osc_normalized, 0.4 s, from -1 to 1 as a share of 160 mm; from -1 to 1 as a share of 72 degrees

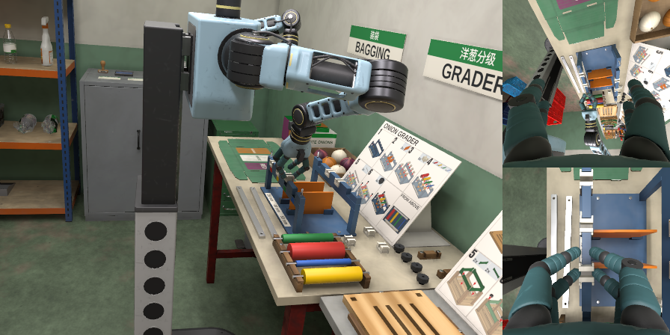R 281 64 148, -2 43 -90, 100 3 -1, 10, tips 19 -15 130, 19 12 129, -19 16 130, -19 -16 131. L 334 369 360, -8 -38 -92, 98 -21 0, 112, tips 19 66 131, 19 -66 131, -19 -66 131, -19 66 131. Base. Camera -126 -1148 620, 22 91 -35, 98 -20 10

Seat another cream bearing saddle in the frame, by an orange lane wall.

[0.000, 0.000, -0.090, 0.004, -0.014, 0.000, 1.00, 0.000, 0.021, -0.013, 0.000, -0.039, -0.024, 0.000, -0.043, -0.020, 0.000, 0.041, -0.020, 0.000, 0.000, 0.000, 0.000, 0.000, 0.000, -1.00, 0.000, 0.000, 0.000, 0.000, 0.000, 0.000, 0.000, 0.000, 0.000, 0.000, 0.000, 0.000, 0.000, 0.000, 0.000]
